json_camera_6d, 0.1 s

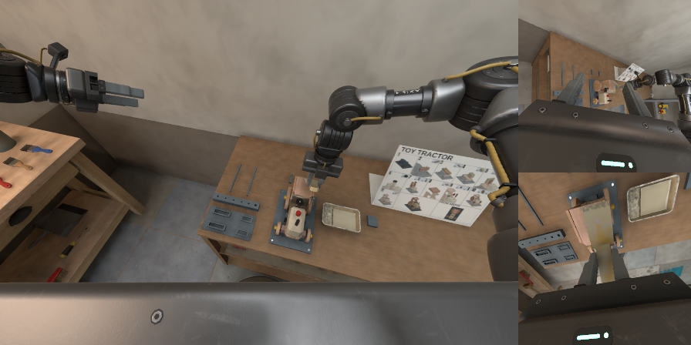R 190 37 655, -4 65 76, 97 22 -14, 25. L -317 -190 485, 75 -7 66, 66 0 -75, 70. Base. Head 0 55. Camera 1623, 0 -57 -82
{"right": {"position": [0.190, 0.037, 0.655], "rotation": [0.257, -0.727, 0.637, 0.966, 0.218, -0.140], "gripper": 0.025}, "left": {"position": [-0.317, -0.190, 0.485], "rotation": [-0.053, -0.997, -0.049, 0.660, 0.001, -0.751], "gripper": 0.070}, "base": [0.000, 0.000, 0.000], "head": [-0.002, 0.959]}

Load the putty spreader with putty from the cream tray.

{"right": {"position": [0.187, 0.051, 0.648], "rotation": [0.256, -0.711, 0.655, 0.966, 0.218, -0.140], "gripper": 0.013}, "left": {"position": [-0.316, -0.190, 0.485], "rotation": [-0.053, -0.997, -0.048, 0.660, 0.001, -0.751], "gripper": 0.070}, "base": [0.000, 0.000, 0.000], "head": [-0.002, 0.959]}
